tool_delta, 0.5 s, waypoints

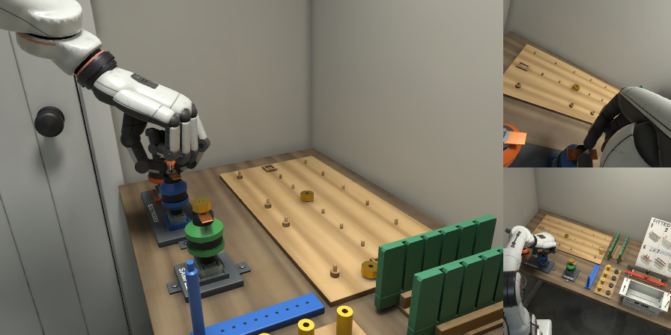R -150 268 644, 3 100 1, 100 -3 4, 1, tips 24 49 155, 26 80 157, 9 62 95, -14 59 86, -30 57 77. Camera 1228, -2 38 93, 100 5 0

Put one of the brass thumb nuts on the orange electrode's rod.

R500500500500501500508t500496500i499508500m499500506r500500504l501498505
